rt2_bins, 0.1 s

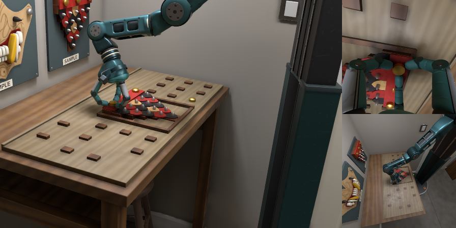R 503 -39 47, 0 0 -100, 74 -67 0, 32, tips 0 -24 137, 21 12 137, -21 12 136. Base. Camera 336 1295 601, -2 -92 -39, -100 -1 7

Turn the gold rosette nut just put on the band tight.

0 128 128 128 128 128 170 201 128 128 128 128 128 128 128 128 128 128 128 128
